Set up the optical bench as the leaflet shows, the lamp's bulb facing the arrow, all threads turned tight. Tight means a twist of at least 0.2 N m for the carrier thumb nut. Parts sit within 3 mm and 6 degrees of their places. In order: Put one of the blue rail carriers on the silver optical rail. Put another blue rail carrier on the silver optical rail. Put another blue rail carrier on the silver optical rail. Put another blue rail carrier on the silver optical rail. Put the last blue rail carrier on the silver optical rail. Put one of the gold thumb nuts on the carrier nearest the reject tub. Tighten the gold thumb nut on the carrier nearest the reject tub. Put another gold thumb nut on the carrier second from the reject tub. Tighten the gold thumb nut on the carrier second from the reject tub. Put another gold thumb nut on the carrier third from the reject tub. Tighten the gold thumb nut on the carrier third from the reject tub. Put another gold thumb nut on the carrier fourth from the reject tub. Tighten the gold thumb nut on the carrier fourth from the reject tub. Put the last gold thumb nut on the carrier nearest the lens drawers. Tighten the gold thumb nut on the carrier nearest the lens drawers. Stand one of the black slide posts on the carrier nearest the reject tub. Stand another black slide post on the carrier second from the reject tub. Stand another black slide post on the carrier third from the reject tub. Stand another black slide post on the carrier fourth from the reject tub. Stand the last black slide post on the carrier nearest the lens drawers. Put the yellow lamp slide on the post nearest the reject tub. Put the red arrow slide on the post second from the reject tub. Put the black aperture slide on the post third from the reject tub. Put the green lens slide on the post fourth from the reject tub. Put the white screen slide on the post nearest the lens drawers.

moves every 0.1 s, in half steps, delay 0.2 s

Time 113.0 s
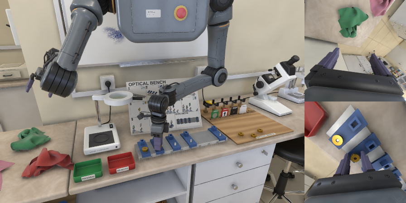C523 R504630426500600500502500600035e575558475 L351578471444582492435450443094e422539395

R500500500501390498500
R500500500501390498500
R498500499498404499500
R500500500498426499466
R502500501501458498500
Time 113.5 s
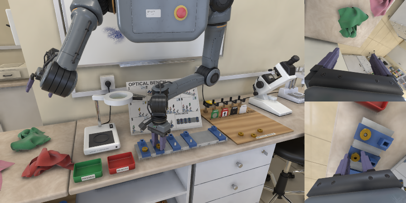C523 R504630426500600500413499550035e564558479 L351578471444582492435450443094e422539395

hold
hold
hold
hold
R500500500500500500500
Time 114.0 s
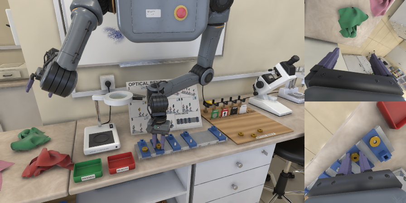C523 R504630426500600500403500525026e561558479 L351578471444582492435450443094e422539395

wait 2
R500500500500532500500
R498500499500566500500
R498500499500590500500
R498500499500606500500
R498500499500612500500
R500500500500612500500
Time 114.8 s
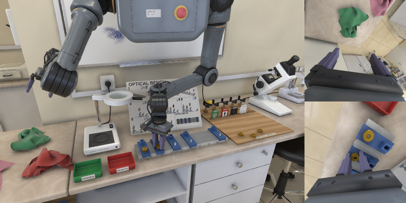C523 R504630426500600500430500572026e569559476 L351578471444582492435450443094e422539395

R500500500500612500500
R500500500500612500500
R500500500500612500500
R500500500500612500500
R500500500500612500500
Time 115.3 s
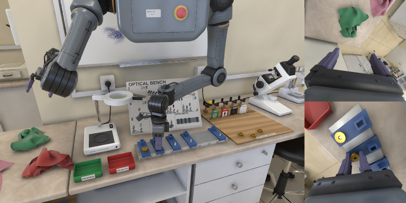C523 R504630426500600500531500595026e577558474 L351578471444582492435450443094e422539395

R500500500500612500500
R500500500500612500500
R500500500500612500500
R500500500500612500500
R500500500500612500500
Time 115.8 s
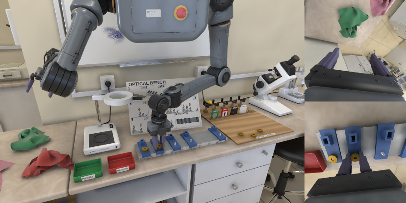C523 R504630426500600500598500517026e580558472 L351578471444582492435450443094e422539395

R500500500500612500500
R500500500500612500500e497504472
R498500499500612500500
R498500499500612500500
R498500499500612500500
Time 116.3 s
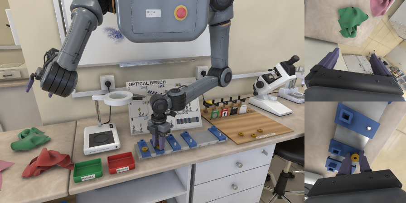C523 R504630426500600500561500421026e579559467 L351578471444582492435450443094e422539395

R498500499500612500500
R498500499499612502500
R498500499499614502500
R498500499500612500500
R498500499498612499500
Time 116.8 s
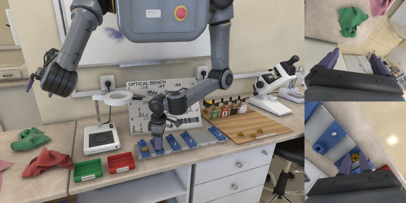C523 R504630426500600500459500409026e578559456 L351578471444582492435450443094e422539395

R498500499499612502500
R498500499500612500500
R498500499500612500500
R500500500500612500500e504472428
R500500500500612500500
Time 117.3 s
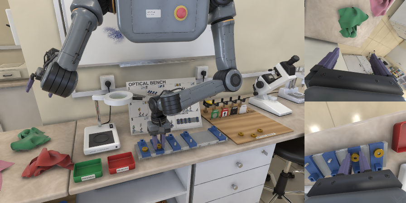C523 R504630426500600500400500494026e578553433 L351578471444582492435450443094e422539395

R500500500500614500500e496470439
R500500500500612500500
R500500500500612500500e491468443
R500500500500612500500
R500500500500610500500e485466450
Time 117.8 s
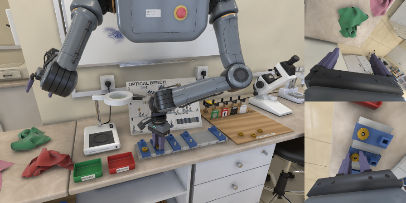C523 R504630426500600500448500585026e577545417 L351578471444582492435450443094e422539395

R500500500500596500500
R500500500500576500510
R500500500500544500509
hold
hold
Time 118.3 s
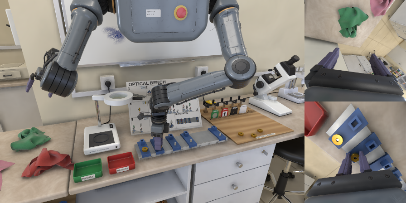C523 R504630426500600500532500595026e573537406 L351578471444582492435450443094e422539395

hold
hold
R500500500500500500500
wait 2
R498500499500468500500e508516517
R498500499500434500500
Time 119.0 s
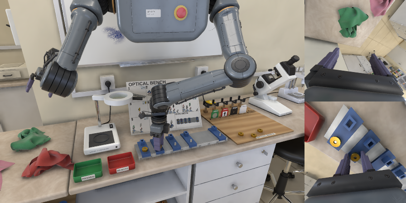C523 R504630426500600500535500594035e572537406 L351578471444582492435450443094e422539395

R501502502500410500500e517532542
R500500500500394500500
R500500500500388500500e516534554
R500500500500388500500
R501502502500388500500e510532559
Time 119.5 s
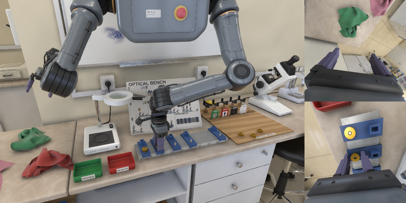C523 R504630426500600500451500587035e577545418 L351578471444582492435450443094e422539395

R500500500498388499500
R500500500498386499500e502530565
R498500499500386500500
R499502502500388500500e498526574
R500500500498388499500
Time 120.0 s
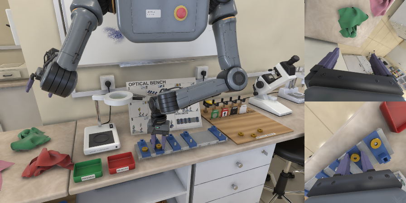C523 R504630426500600500400500497035e579554435 L351578471444582492435450443094e422539395

R500500500500388500500
R500500500500388500500
R500500500498388499500
R500500500498388499500
R500498500500388500500
